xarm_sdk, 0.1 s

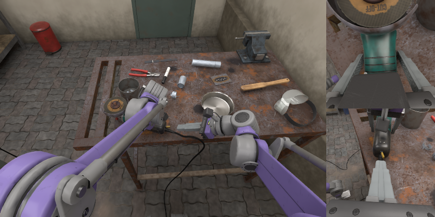R 369 -98 75, 34 75 -57, 91 -41 0, 0. L 456 86 17, 17 37 -91, 91 -41 0, 74. Camera 32 -5 665, 59 -4 -80, -7 -100 0
right.set_servo_cartesian([369.4, -97.5, 74.6, 179.9, -55.2, 66.0])
right.set_gripper_position(0)
left.set_servo_cartesian([455.9, 86.0, 16.6, 179.9, -24.0, 66.0])
left.set_gripper_position(785)

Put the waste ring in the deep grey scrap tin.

right.set_gripper_position(1)
left.set_servo_cartesian([454.7, 84.0, 22.1, 180.0, -24.0, 66.0])
